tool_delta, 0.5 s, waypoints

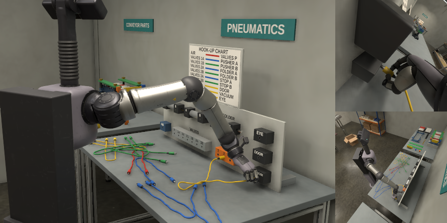R 331 605 1399, 26 96 11, 43 -1 -90, 3, tips 15 27 89, 15 48 92, 6 38 52, -8 36 47. Base. Camera 1488, 0 23 97, 100 -1 0

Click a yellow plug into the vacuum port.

R501500500502500499497t503523486i505478482m500500499r500501499 B500500500
